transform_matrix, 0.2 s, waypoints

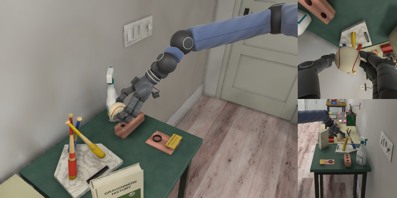R 725 -475 221, 65 27 -71, -38 92 -1, 64, tips 0 -45 176, 15 42 178, -15 42 178. Base. Camera 510 209 758, 12 -82 -56, -99 -15 1
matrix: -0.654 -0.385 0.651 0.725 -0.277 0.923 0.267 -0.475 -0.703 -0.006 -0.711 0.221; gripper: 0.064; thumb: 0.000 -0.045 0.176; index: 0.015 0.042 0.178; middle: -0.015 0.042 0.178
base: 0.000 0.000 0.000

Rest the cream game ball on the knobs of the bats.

matrix: -0.648 -0.408 0.643 0.787 -0.292 0.913 0.285 -0.434 -0.703 -0.003 -0.711 0.274; gripper: 0.050; thumb: 0.000 -0.030 0.174; index: 0.015 0.031 0.177; middle: -0.015 0.029 0.176
